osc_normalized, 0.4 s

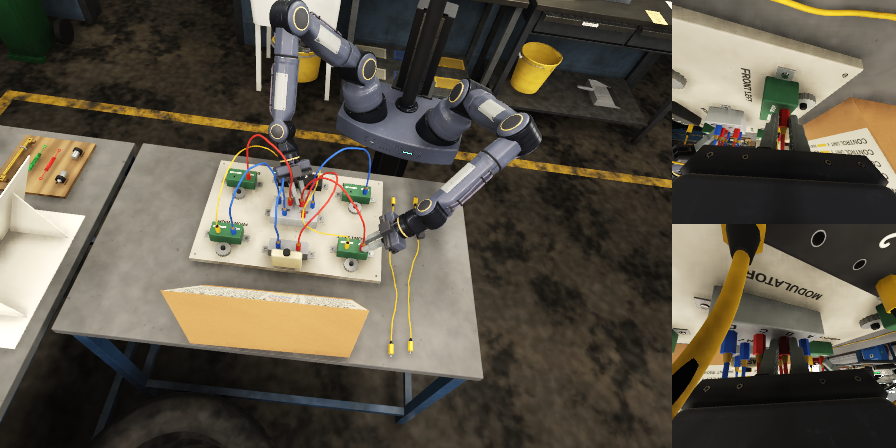R 544 -217 60, 52 49 -70, -69 72 0, 14. L 629 26 63, 29 -65 -70, 91 41 0, 14. Base. Camera 1311 44 1108, -57 -10 -82, -31 94 10

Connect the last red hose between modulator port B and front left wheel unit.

[0.002, 0.001, 0.007, 0.000, 0.000, 0.000, 0.48, -0.002, 0.001, 0.003, 0.000, 0.000, 0.000, 0.48, 0.000, 0.000, 0.000]
